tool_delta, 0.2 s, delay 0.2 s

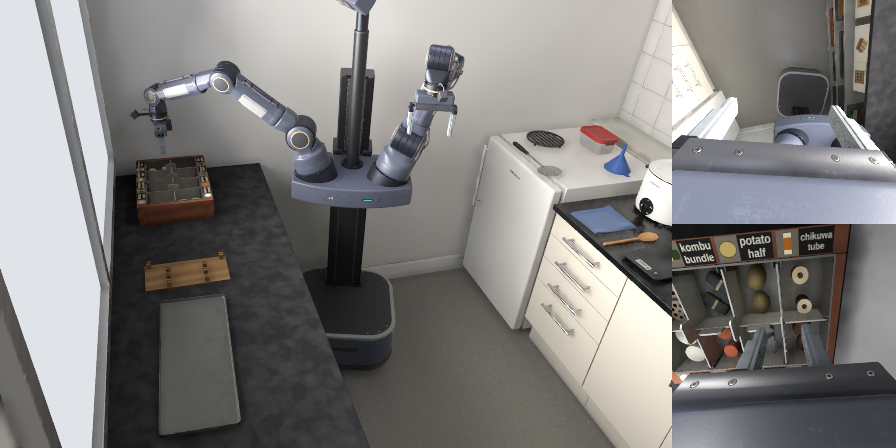R -638 1068 2089, 0 100 1, -29 -1 96, 41. L 319 731 1619, 0 100 0, -100 0 2, 110. Base. Camera 1248, 3 56 83, 100 -5 0

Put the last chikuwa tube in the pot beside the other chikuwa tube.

R407445448501499500539 L500500500500500500500 B500500500
